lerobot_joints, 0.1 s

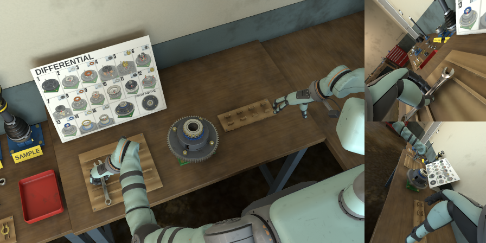R joints 57 76 -63 131 83 -54 33, 378 -159 216, 0 0 -100, 58 82 0, 81, tips 13 -8 104, 18 86 105, 4 86 105. L joints 24 34 -12 74 32 -111 130, 475 479 28, 3 7 -100, -6 -100 -7, 10, tips 13 -28 104, 17 -51 105, 3 -50 106. Torso joints 328. Base. Camera -74 382 1180, 49 -18 -85, -37 -93 -1
{"right_j1.pos": 56.6, "right_j2.pos": 76.0, "right_j3.pos": -62.9, "right_j4.pos": 131.3, "right_j5.pos": 83.2, "right_j6.pos": -54.0, "right_j7.pos": 32.5, "right_grip.pos": 100, "right_thumb_x.pos": 13.0, "right_thumb_y.pos": -7.6, "right_thumb_z.pos": 104.1, "right_index_x.pos": 17.9, "right_index_y.pos": 86.1, "right_index_z.pos": 105.3, "right_middle_x.pos": 3.9, "right_middle_y.pos": 86.5, "right_middle_z.pos": 105.4, "left_j1.pos": 23.6, "left_j2.pos": 33.8, "left_j3.pos": -12.1, "left_j4.pos": 73.8, "left_j5.pos": 31.7, "left_j6.pos": -111.3, "left_j7.pos": 130.3, "left_grip.pos": 12, "left_thumb_x.pos": 12.7, "left_thumb_y.pos": -28.2, "left_thumb_z.pos": 104.1, "left_index_x.pos": 17.2, "left_index_y.pos": -50.6, "left_index_z.pos": 105.4, "left_middle_x.pos": 3.2, "left_middle_y.pos": -50.3, "left_middle_z.pos": 105.6, "t1.pos": 328.0, "forward.pos": 0.0, "left.pos": 0.0, "turn_left.pos": 0.0}

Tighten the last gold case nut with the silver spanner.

{"right_j1.pos": 56.6, "right_j2.pos": 76.0, "right_j3.pos": -62.9, "right_j4.pos": 131.3, "right_j5.pos": 83.1, "right_j6.pos": -54.0, "right_j7.pos": 32.5, "right_grip.pos": 99, "right_thumb_x.pos": 13.1, "right_thumb_y.pos": -7.3, "right_thumb_z.pos": 104.7, "right_index_x.pos": 17.8, "right_index_y.pos": 86.0, "right_index_z.pos": 105.4, "right_middle_x.pos": 3.9, "right_middle_y.pos": 86.7, "right_middle_z.pos": 105.4, "left_j1.pos": 23.5, "left_j2.pos": 33.8, "left_j3.pos": -12.4, "left_j4.pos": 73.3, "left_j5.pos": 31.3, "left_j6.pos": -110.4, "left_j7.pos": 130.2, "left_grip.pos": 0, "left_thumb_x.pos": 13.4, "left_thumb_y.pos": -34.4, "left_thumb_z.pos": 102.5, "left_index_x.pos": 17.0, "left_index_y.pos": -46.5, "left_index_z.pos": 104.1, "left_middle_x.pos": 3.4, "left_middle_y.pos": -47.4, "left_middle_z.pos": 104.3, "t1.pos": 328.0, "forward.pos": -0.2, "left.pos": -0.1, "turn_left.pos": 0.0}
